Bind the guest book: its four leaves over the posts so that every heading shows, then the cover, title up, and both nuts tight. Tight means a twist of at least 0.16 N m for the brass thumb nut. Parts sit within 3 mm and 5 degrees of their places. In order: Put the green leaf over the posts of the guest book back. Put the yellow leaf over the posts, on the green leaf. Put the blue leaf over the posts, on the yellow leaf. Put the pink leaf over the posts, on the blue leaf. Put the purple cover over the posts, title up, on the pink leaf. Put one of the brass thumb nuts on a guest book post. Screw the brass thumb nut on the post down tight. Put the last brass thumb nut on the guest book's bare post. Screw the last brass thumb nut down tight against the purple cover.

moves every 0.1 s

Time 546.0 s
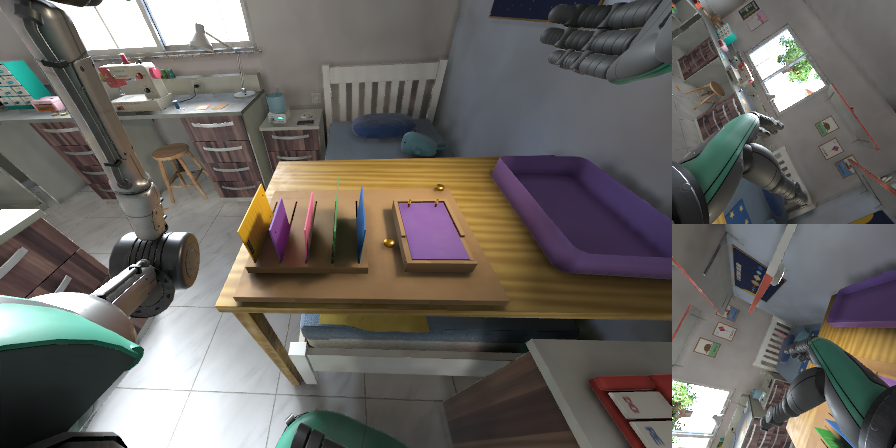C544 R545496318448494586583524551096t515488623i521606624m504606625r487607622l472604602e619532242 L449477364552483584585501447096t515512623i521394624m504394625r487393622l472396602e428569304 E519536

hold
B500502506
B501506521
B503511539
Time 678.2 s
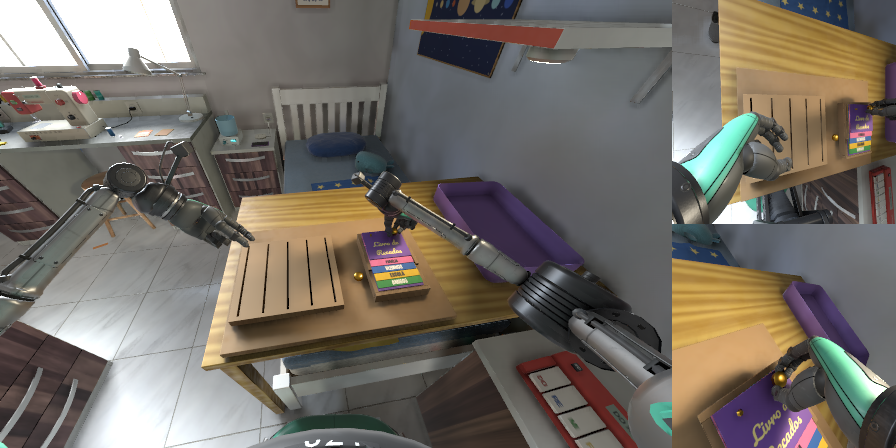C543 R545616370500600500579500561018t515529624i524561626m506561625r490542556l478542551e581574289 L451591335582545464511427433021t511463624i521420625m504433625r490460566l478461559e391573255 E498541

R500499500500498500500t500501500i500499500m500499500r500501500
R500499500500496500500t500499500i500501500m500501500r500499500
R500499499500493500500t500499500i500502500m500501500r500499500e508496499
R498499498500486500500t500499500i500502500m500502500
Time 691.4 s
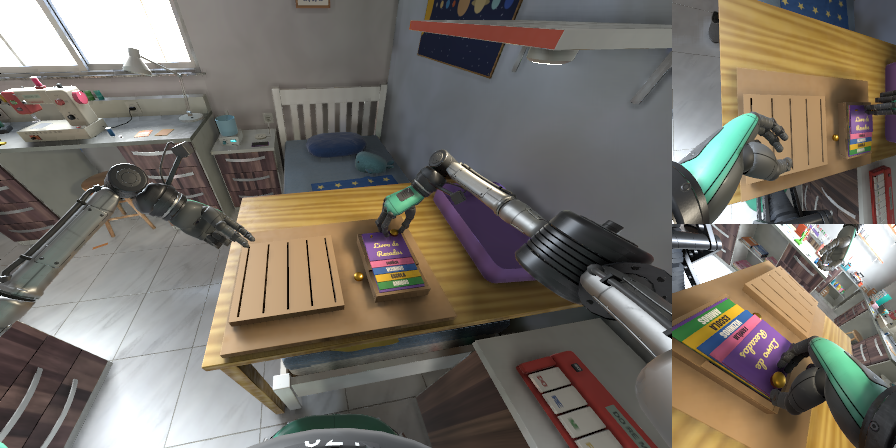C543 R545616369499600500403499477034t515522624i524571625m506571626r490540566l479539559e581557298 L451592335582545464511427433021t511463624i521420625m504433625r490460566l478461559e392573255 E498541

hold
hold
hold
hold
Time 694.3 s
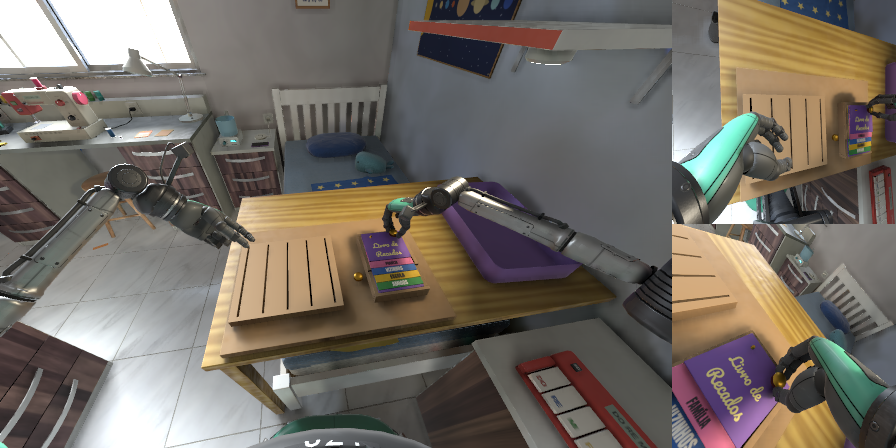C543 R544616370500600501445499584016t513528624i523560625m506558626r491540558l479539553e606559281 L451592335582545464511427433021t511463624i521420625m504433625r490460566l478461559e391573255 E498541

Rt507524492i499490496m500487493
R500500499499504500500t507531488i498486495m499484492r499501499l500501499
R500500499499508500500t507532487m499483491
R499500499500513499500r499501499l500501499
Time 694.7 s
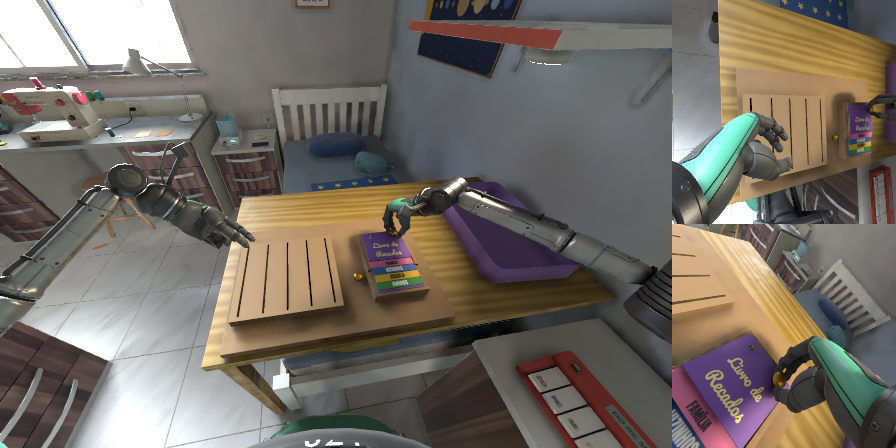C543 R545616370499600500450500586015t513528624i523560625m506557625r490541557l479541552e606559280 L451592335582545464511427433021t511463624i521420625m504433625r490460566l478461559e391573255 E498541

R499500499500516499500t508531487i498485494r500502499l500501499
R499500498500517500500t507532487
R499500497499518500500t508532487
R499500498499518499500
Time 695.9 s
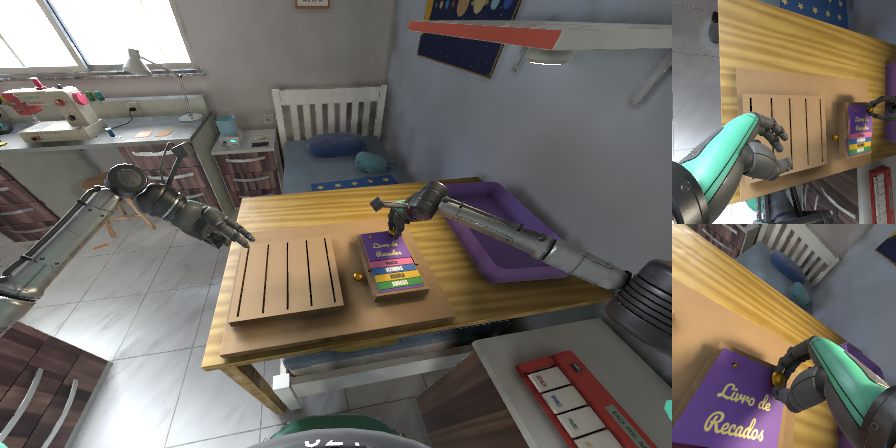C543 R545617370500600501501499600015t514529624i524560625m507557625r490543556l478542551e603562281 L451592335582545464511427433021t511463624i521420625m504433625r490460566l478461559e391573255 E498541

R498500499499509500500e496499505
R498500499499513500500
R498500498500516500500
R498500498500518499500
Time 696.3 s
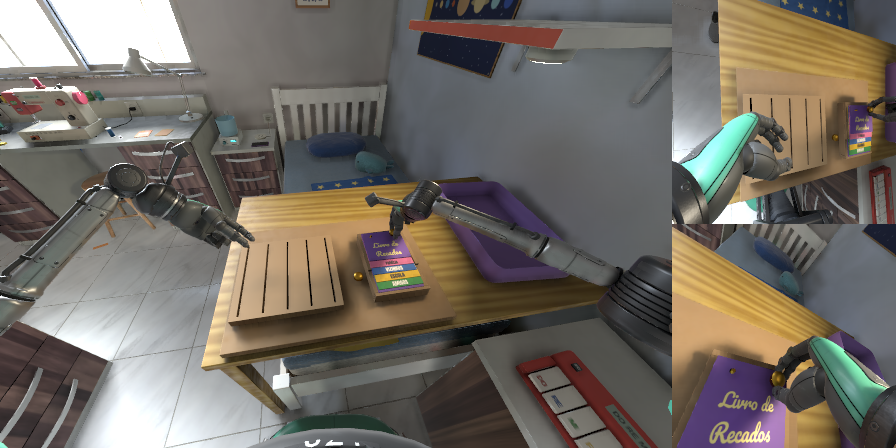C543 R546616369499600501518499598015t514529624i524560625m508557625r490543556l478542551e602563283 L451592335582545464511427433021t511463624i521420625m504433625r490460566l478461559e391573255 E498541

R498500499499518499500
R499500499499518500500
R499500499499518500500
R499500499499519499500t512531487i496484494
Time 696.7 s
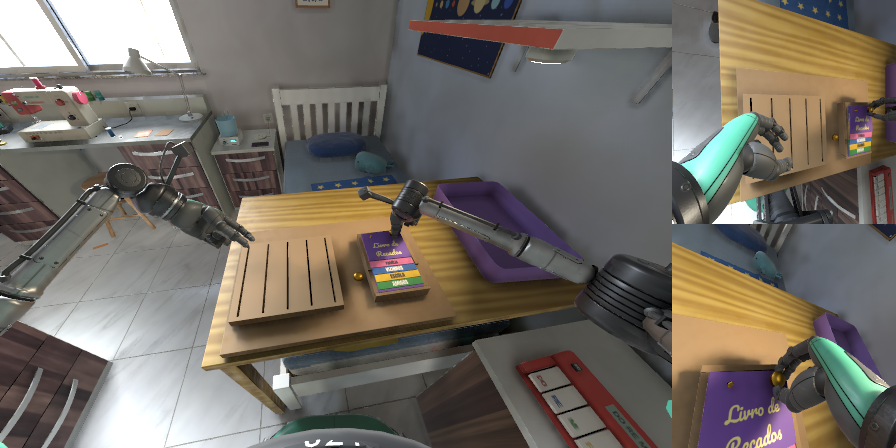C543 R546616369499600501542500591015t513529624i524560625m508557625r490543556l478542551e597565286 L451592335582545464511427433021t511463624i521420625m504433625r490460566l478461559e391573255 E498541

R499500500500518499500
R499500500500511500500
hold
hold
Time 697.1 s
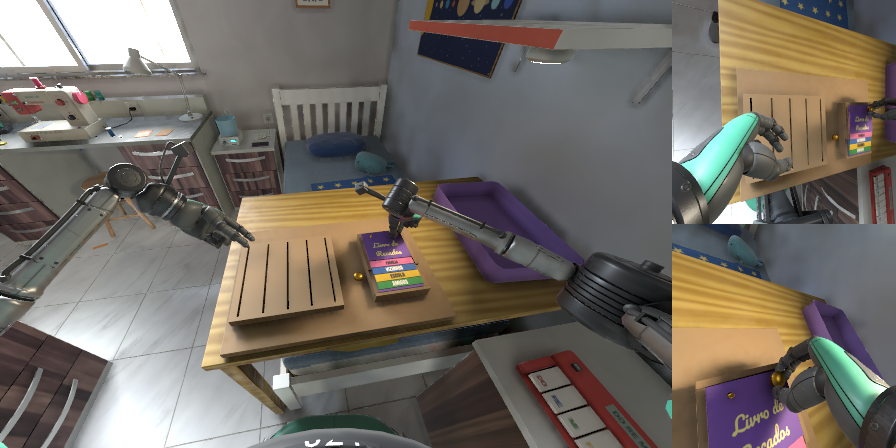C543 R546616369499600501556500583015t514529624i523560625m508557625r490543556l478542551e594566287 L451592335582545464511427433021t511463624i521420625m504433625r490460566l478461559e391573255 E498541

R499500500499499499500t509524491i498487495m498488494
R499499500499497499500t503509498i499496499m499496498
R499499500499496500500t500499500i500501500m500501500
R499499500500496500500t500499500i499501500m501501500
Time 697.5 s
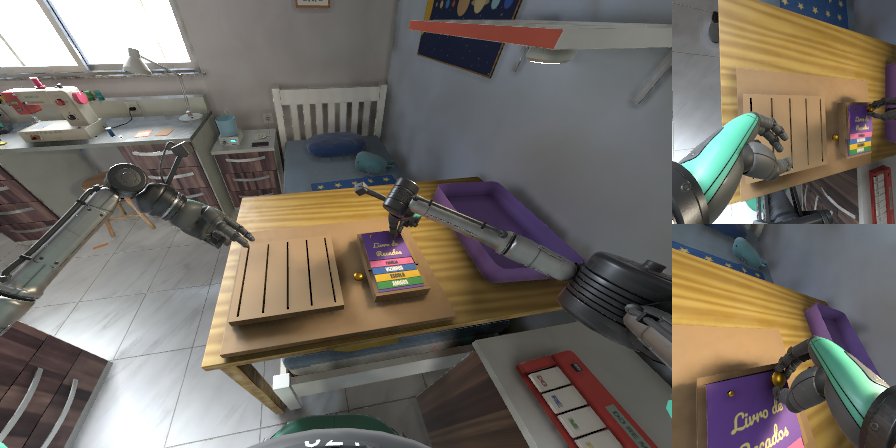C543 R546616369500600500552500585018t514528624i524561625m507559626r490543556l478542551e594566287 L451592335582545464511427433021t511463624i521420625m504433625r490460566l478461559e391573255 E498541

R500499499500496500500t500499500i500502500m501501500
R500498499500496500500t501498500i500502500m500501500
R499493499500497500500t501495500i500506500m500506499r500499501l500499501
R497486498500497500500t501494500i500509500m500513499r500499502e504492501
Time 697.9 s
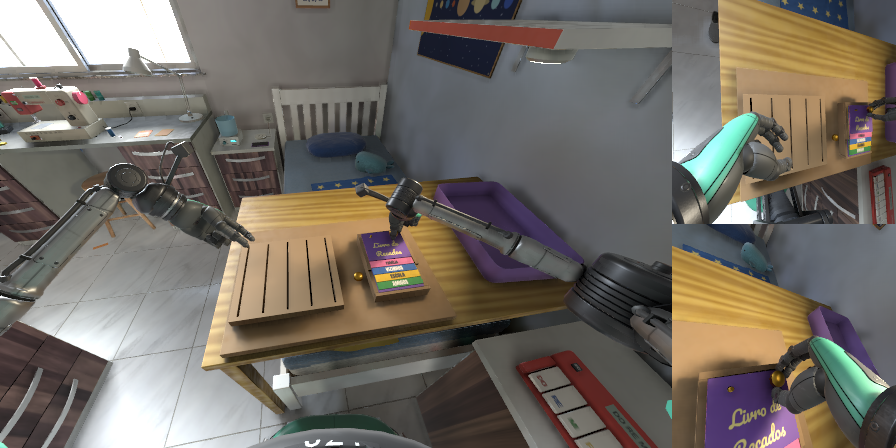C543 R545615369500600500548500588024t514525624i524565625m508562626r490543556l478541551e595565287 L451592335582545464511427433021t511463624i521420625m504433625r490460566l478461559e391573255 E498541

R493478493500493500500t501497500m499513499r500498506l500499504
R489476488500488500500t501500500i500503500m499506500r500499504l501498505
R483483482500481500500i500499500m499500500r500498504l501499506
R479494477499477500500t500501500r500498503l500500503
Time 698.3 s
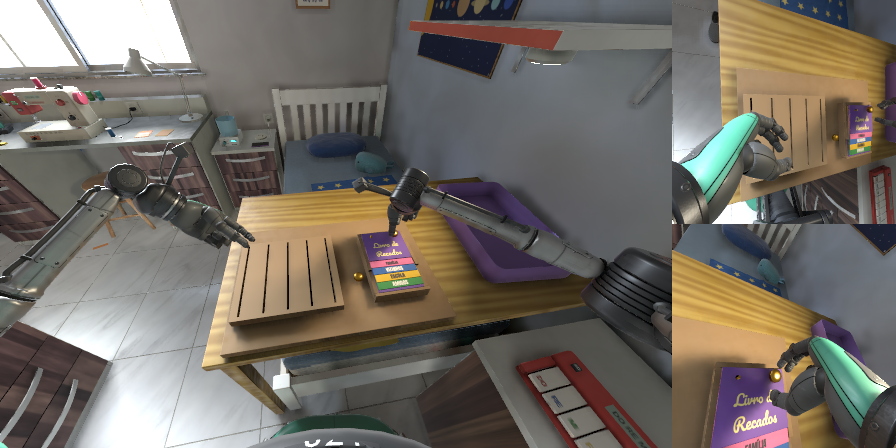C543 R541607364500600501531499595035t515522624i524571625m507572625r490541561l479539556e600562285 L451592335582545464511427433021t511463624i521420625m504433625r490460566l478461559e391573255 E498541

R477500475499475500500t500501500m500498500r500499503l500500503
R476501475500474501500
R477501475500474501500r500500502
R477501475499475501500r500501502e509496494
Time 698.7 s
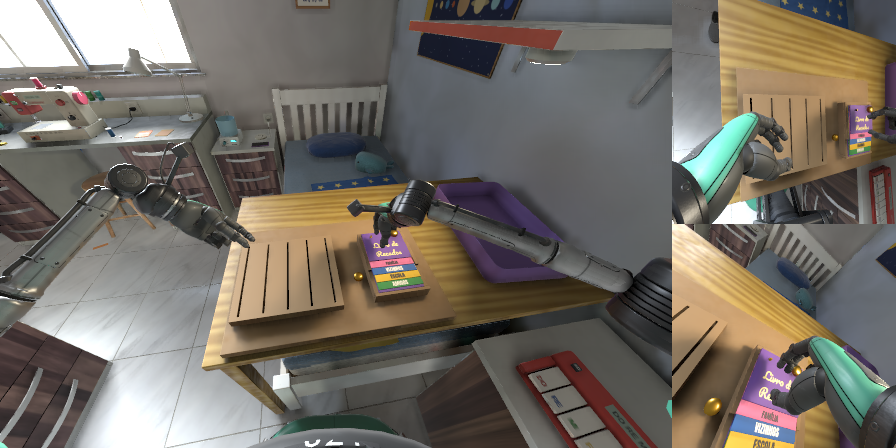C543 R531607353500600501494499600033t515523624i524570625m507570625r490539564l478539559e604562281 L451592335582545464511427433021t511463624i521420625m504433625r490460566l478461559e391573255 E498541

R476501475499475500500e507495496
R477503476500475500500
R479511477500477501500
R482518480500481501500
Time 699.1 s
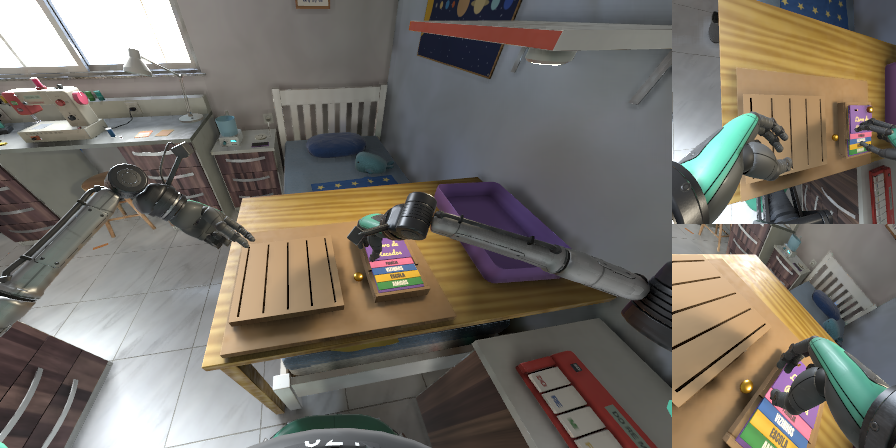C543 R521610343500600500459500591033t515523624i524570625m507570625r490540566l478539559e607561280 L451592335582545464511427433021t511463624i521420625m504433625r490460566l478461559e391573255 E498541

R488518487500487501500
R493514493500492500500
R498508497
hold
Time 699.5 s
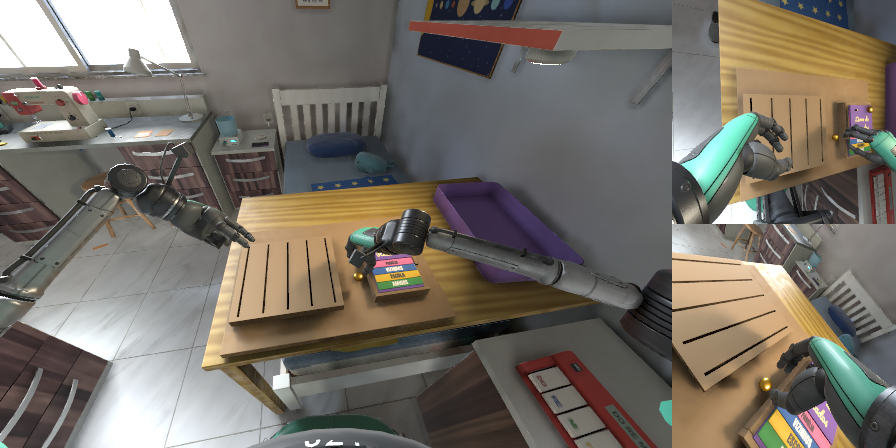C543 R517616339500600500446500584033t515523624i524570625m507570625r490540566l478539559e606563279 L451592335582545464511427433021t511463624i521420625m504433625r490460566l478461559e391573255 E498541

hold
R500499500
hold
R500502500
R500506500
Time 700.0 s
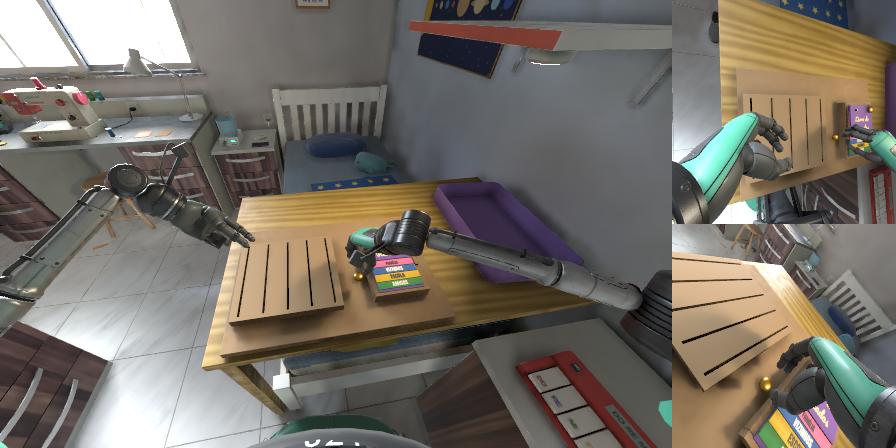C543 R517616339500600500447500585033t515523624i524570625m507570625r490540566l478539559e606563279 L451592335582545464511427433021t511463624i521420625m504433625r490460566l478461559e391573255 E498541

R500513500501500500500
R500518500501500499500
R501520500
R501519500
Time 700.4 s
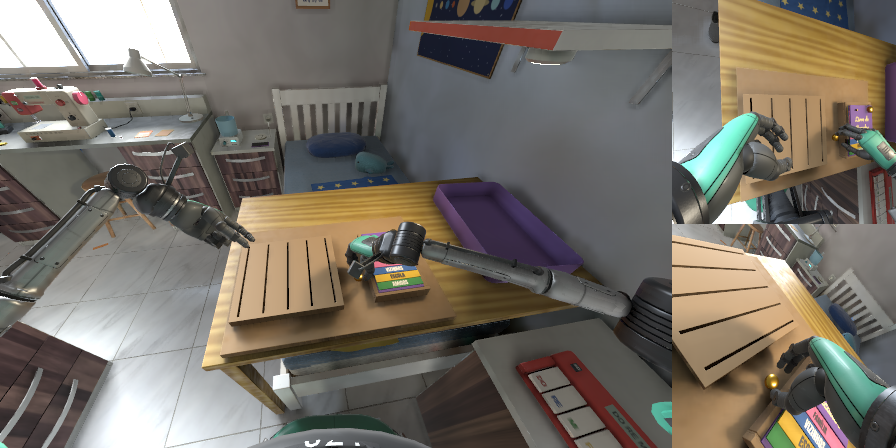C543 R518624339501600501447500585033t515523624i524570625m507570625r490540566l478539559e605566278 L451592335582545464511427433021t511463624i521420625m504433625r490460566l478461559e391573255 E498541

R500515500
R500509500501500500500
hold
hold
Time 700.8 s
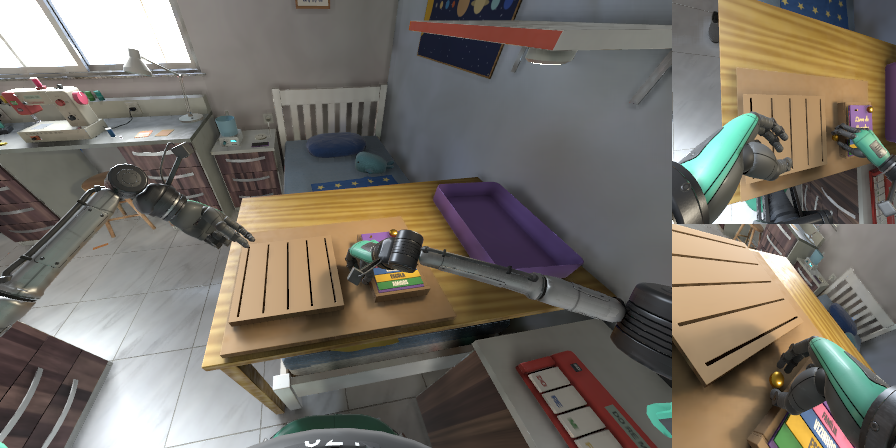C543 R518627339501600502447499585033t515523624i524570625m507570625r490540566l478539559e605568277 L451592335582545464511427433021t511463624i521420625m504433625r490460566l478461559e391573255 E498541

R500500500
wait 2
R500501500
R500503500
R500505499
R500504499
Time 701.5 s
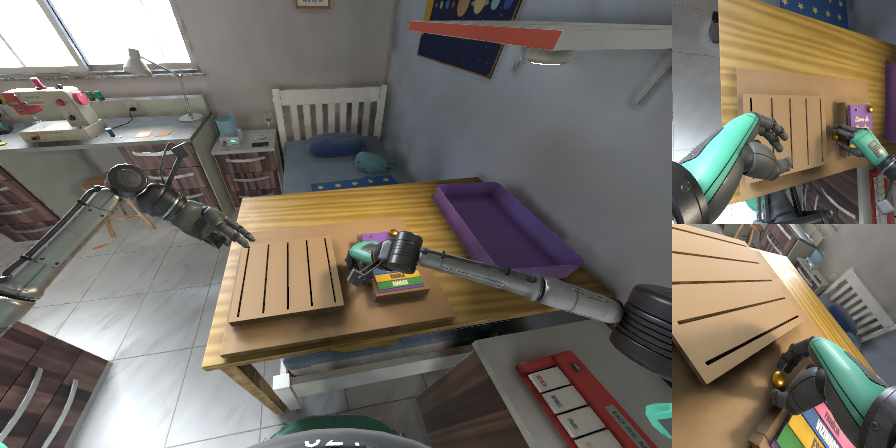C543 R518629339501600502446499584033t515523624i524570625m507570625r490540566l478539559e604568277 L451592335582545464511427433021t511463624i521420625m504433625r490460566l478461559e391573255 E498541

R500502500
hold
hold
Rt500504500i500495500m500496500
R500500500
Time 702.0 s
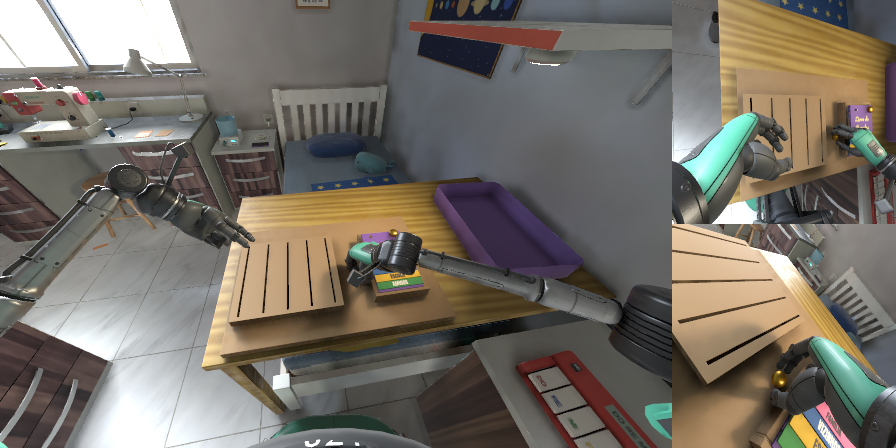C543 R517629339501600502447499584030t515524624i524568626m507568625r490540566l478539559e604568277 L451592335582545464511427433021t511463624i521420625m504433625r490460566l478461559e391573256 E498541

Rt500505500i500495500m500496500
Rt500504500i500495500m500496500
Rt500504500i500495500m500496500
Rt500504500i500494500m500496500
